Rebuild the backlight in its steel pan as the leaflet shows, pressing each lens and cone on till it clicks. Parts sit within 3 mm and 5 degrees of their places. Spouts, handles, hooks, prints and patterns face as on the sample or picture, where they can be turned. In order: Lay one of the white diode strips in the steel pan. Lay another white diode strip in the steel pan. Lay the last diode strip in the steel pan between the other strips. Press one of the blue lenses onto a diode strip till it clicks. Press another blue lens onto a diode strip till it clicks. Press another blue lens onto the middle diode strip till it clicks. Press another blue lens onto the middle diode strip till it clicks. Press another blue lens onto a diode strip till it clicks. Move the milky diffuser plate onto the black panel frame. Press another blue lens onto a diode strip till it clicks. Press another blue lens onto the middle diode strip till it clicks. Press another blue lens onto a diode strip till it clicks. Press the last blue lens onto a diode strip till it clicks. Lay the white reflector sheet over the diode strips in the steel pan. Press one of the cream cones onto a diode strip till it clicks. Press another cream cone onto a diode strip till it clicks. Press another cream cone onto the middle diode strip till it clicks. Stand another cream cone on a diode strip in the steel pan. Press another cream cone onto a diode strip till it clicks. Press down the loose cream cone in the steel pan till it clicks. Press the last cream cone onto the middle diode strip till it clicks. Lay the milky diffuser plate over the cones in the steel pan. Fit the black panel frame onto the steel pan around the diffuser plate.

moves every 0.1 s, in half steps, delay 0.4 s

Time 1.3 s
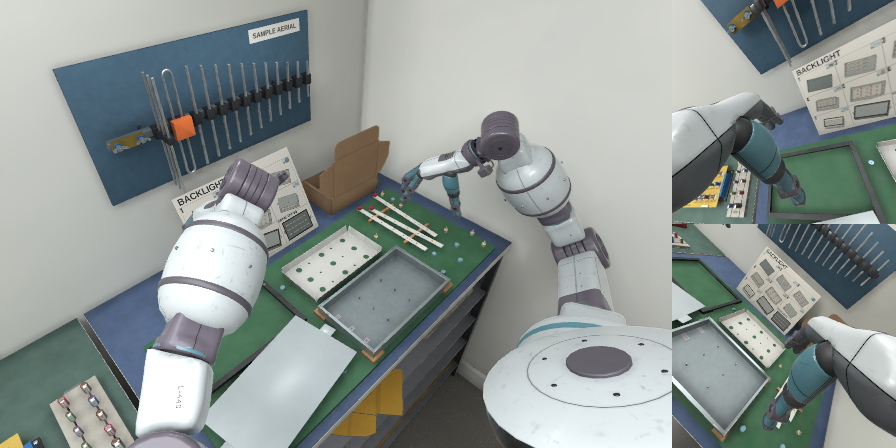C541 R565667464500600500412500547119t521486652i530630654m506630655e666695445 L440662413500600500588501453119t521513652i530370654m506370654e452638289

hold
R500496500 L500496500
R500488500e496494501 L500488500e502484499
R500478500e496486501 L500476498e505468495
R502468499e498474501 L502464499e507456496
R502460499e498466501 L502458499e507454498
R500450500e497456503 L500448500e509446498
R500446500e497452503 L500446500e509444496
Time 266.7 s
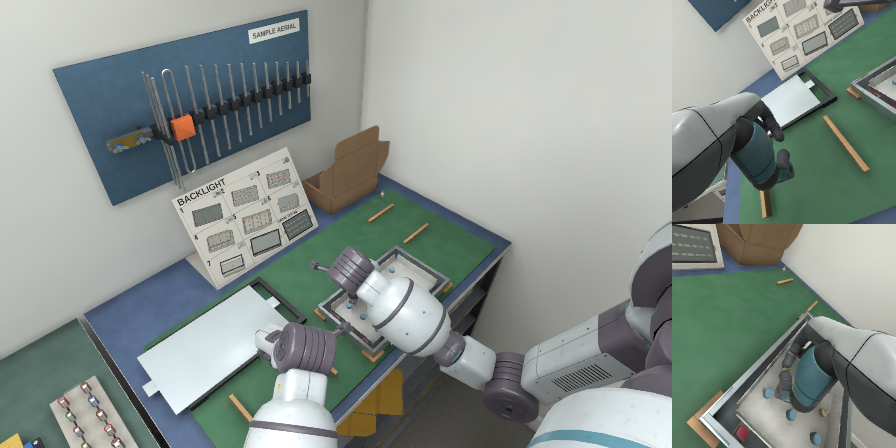C541 R521727435500600500550500587000t525544633i527571636m509556578e601718363 L472710369500600500571500429006t524461633i526423635m508446593e484689240

R500510502e510500511
hold
hold
hold
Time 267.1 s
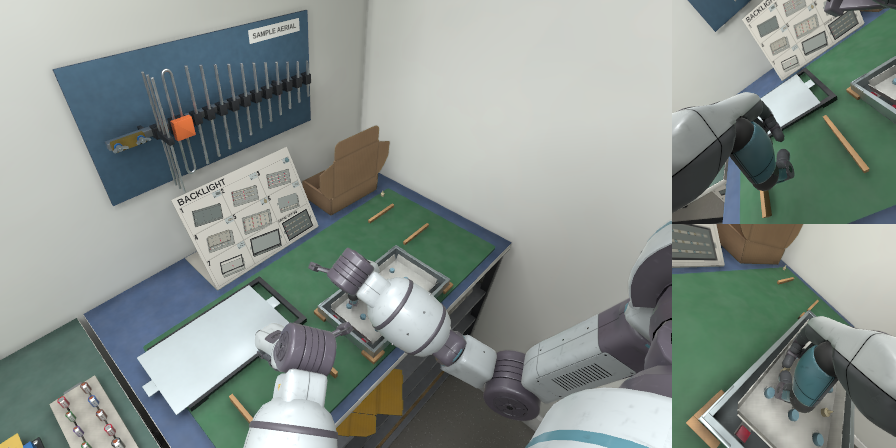C541 R521729436500600500550500587000t525544633i527571636m509556578e602718364 L472710369500600500571500429006t524461633i526423635m508446593e483689240

hold
hold
hold
R499500498
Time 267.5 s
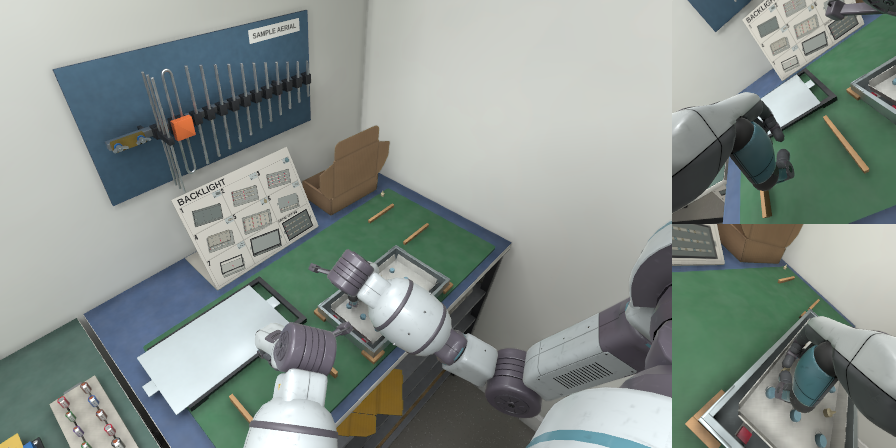C541 R520730436500600500550500587000t525544633i527571636m509556578e603718366 L472710369500600500571500429006t524461633i526423635m508446593e483689240

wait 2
R498504500t500508497i501492496m500500501
R498506500t501513494i502488493
R500512500t503518491i504483490e510502511
R500518498t504520489i504481488e515502516
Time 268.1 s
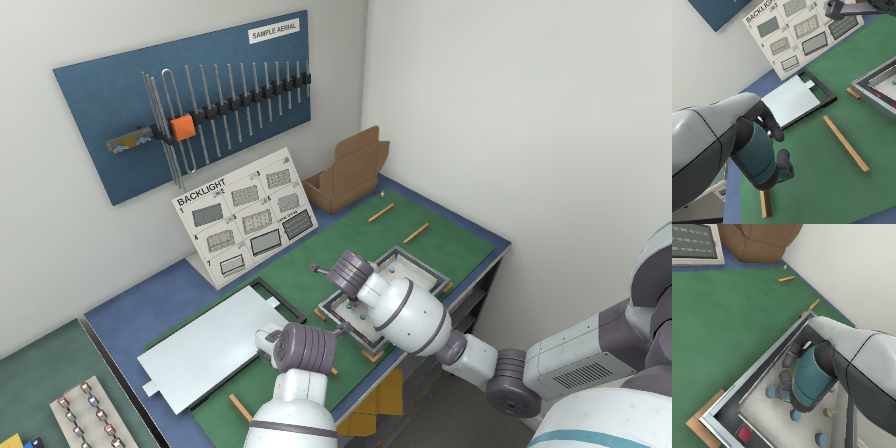C541 R520730436500600500550500587000t525544633i527571636m509556578e603718366 L472710370500600500571500429006t524461633i526423635m508446593e483689240

R500524500e515502516
R500528500m500500499e516504512
R500530500e511504505
Rt503520490
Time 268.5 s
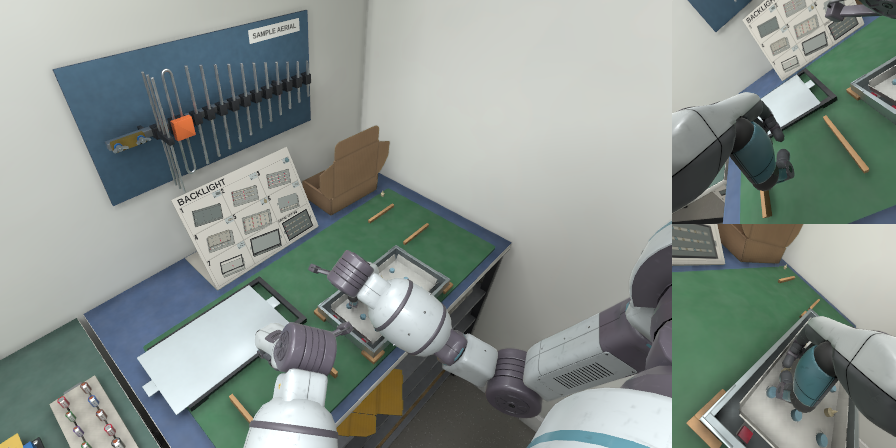C541 R520731436500600500550500587000t523544633i527571636m509556579e604718366 L472710369500600500571500429006t524461633i526423635m508446593e483689240

hold
hold
R498514500e497504487
R498506500t502515493i502485492e491502479
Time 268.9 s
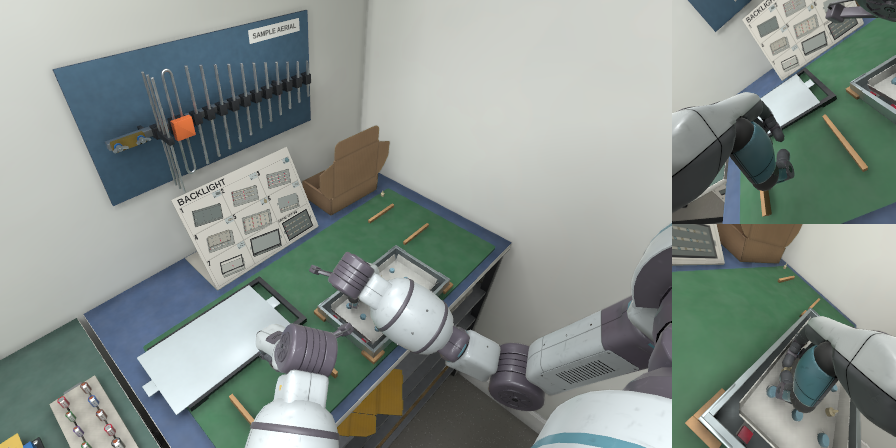C541 R520731436499600501550500587000t524544632i528571635m509556579e606718370 L473710369500600500571500429006t524461633i526423635m508446593e484689240

R498502500t501505498i501494498e490500481
R500498500t500500499i501500500e495500488
R500498500t500499500e498500493
Rt500498499i500501499
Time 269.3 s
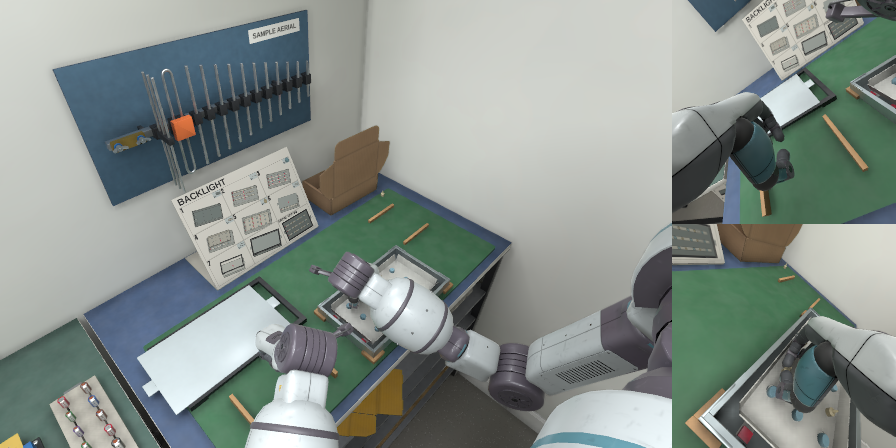C541 R520731436500600500550500587000t524544632i528571635m509556578e605718369 L473710369500600500571500429006t524461633i526423635m508446593e484689240

Rt500498500i500502500
hold
Ri499503500m500499502
Rm500499507
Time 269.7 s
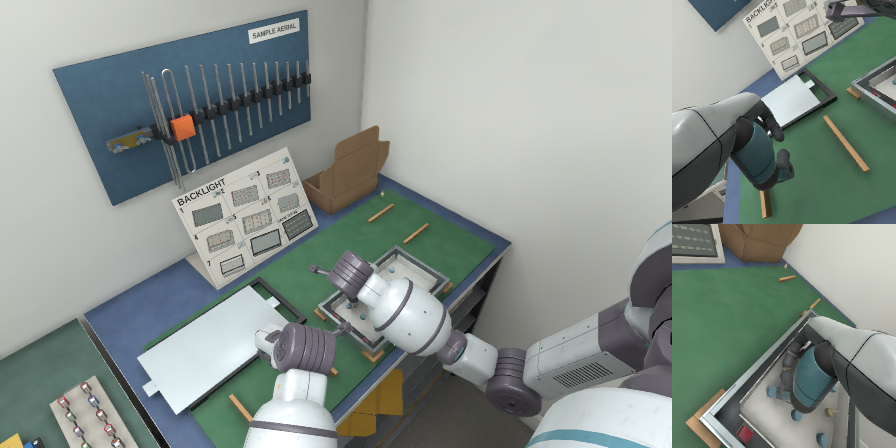C541 R520731436500600500550500587000t523543632i528572635m509556578e604719366 L472710369500600500571500430006t524461633i526423635m508446593e483689240

Rt501499501i499502500m500500507
Rm500500507
Rm499500507
R500502498m499499506
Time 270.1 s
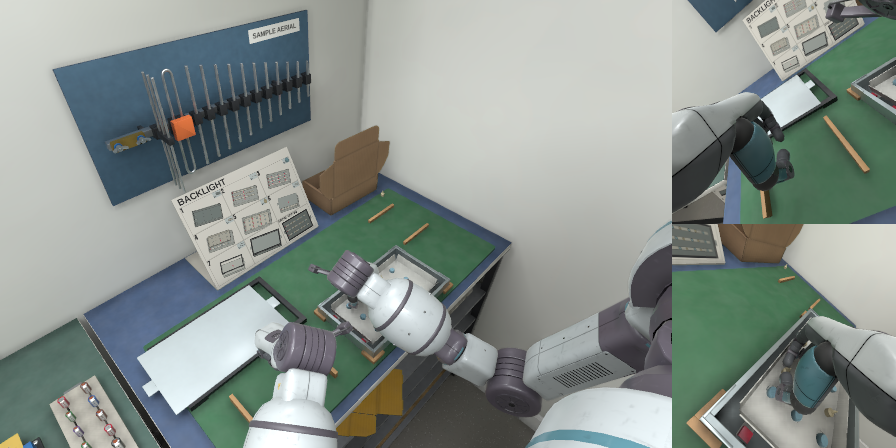C541 R520731436500600500550500587003t523542632i527575635m509555580e604718366 L472710369500600500571500429006t524461633i526423635m508446593e483689240

Rm500500504
Rm500500502
hold
hold
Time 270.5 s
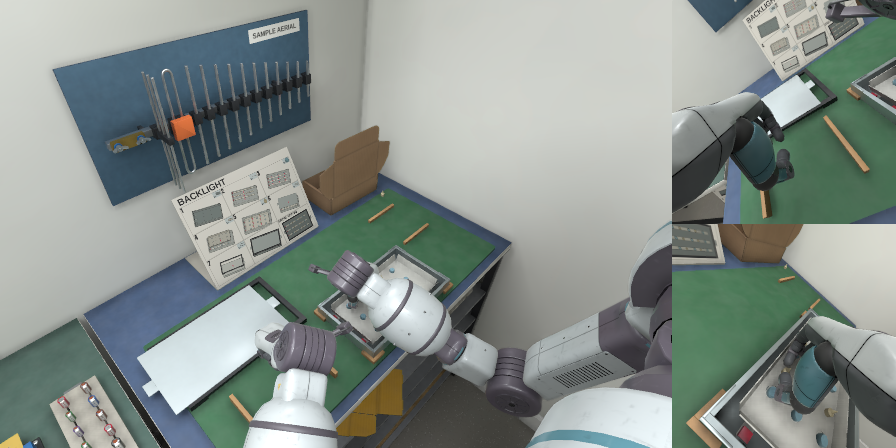C541 R520731436500600500550500587005t524541633i527576635m508555590e604718366 L472710369500600500571500429006t524461633i526423635m508446593e483689240

R502486500e488498489
R502470499t500502500i500499500e478498472
R514458483500502500500t500501500i500500501e472500446
R533458467500504498500t501505498i501496498m500500499e476502422
R551472451500506498500t500501500i500499500m500500501e496508408
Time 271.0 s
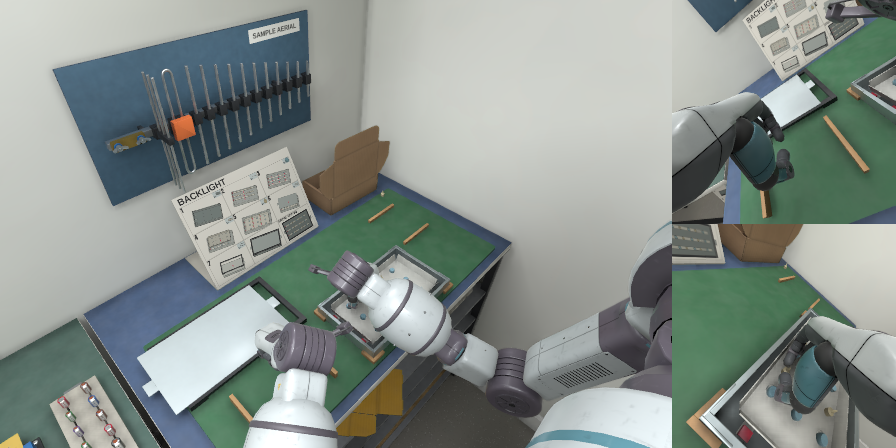C541 R520731436500600500550500587005t524541633i527576635m508554592e604718366 L472710369500600500571500429006t524461633i526423635m508446593e483689240

R562488439502508499500i500499500e517512407
R562504439500510498500t500505498i500494498m500500498e529512416
R554508447500508498500t500500501i500499500m501500500e531510433
R538514462500506498500t500502500i500498500m500500499e529508456
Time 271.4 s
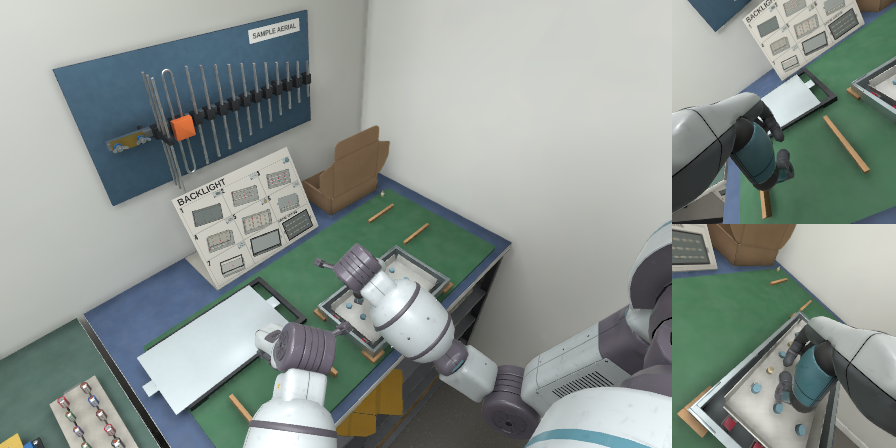C541 R525722431500600499551501586000t525544632i527574634m508554592e599718355 L472710370500600500571500429006t524461633i526423635m508446593e483689240

R524520477t500498502i500502502m500500501e524506477
R509510490t500498500i500501501e512502495
Rm500500501
R500502500t500499500
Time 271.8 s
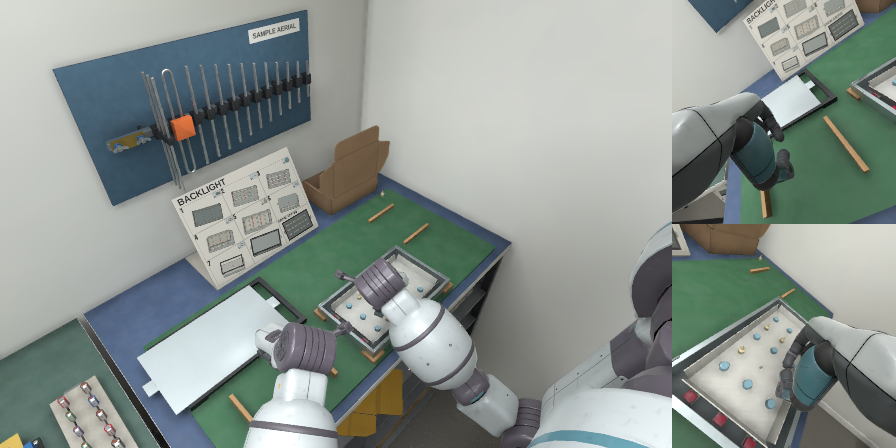C541 R538722419499600500556500583000t525545632i527572634m509554592e604721337 L472710369500600500571500429006t524461633i526423635m508446593e483689240

hold
hold
hold
R500508500
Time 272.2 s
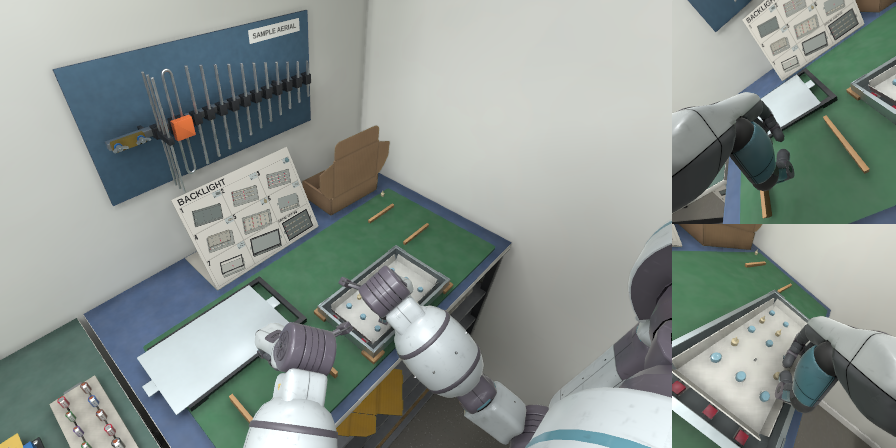C541 R540724417500600500557500582000t524544633i527573635m509554593e607722334 L472710369500600500571500429006t524461633i526423635m508446593e483689240

R500516500e513504507
R500520498e518506513
R500516500e514504510
R500510500e507502506
hold
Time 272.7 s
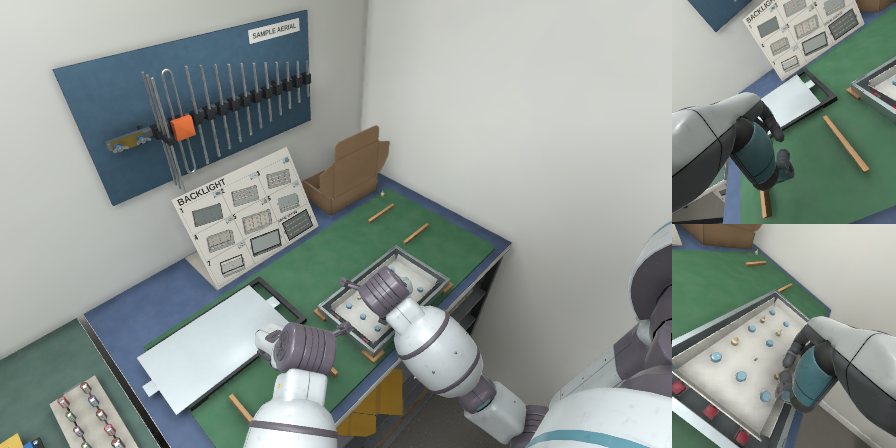C541 R539725417500600500557500582000t524543633i527573635m509554593e607722334 L472710369500600500571500429006t524461633i526423635m508446593e483689240

hold
Rt500502500i500498500
Rt500505500i500495500
hold
